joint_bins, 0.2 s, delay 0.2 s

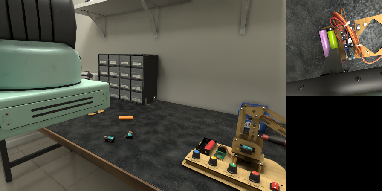R joints -70 57 -24 95 39 22 23, 592 339 800, 21 13 -97, 2 -99 -12, 0. Torso joints 674. Camera 94 -435 1041, 80 56 -22, 58 -81 2

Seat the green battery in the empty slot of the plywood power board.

130 130 130 127 128 126 127 1 128
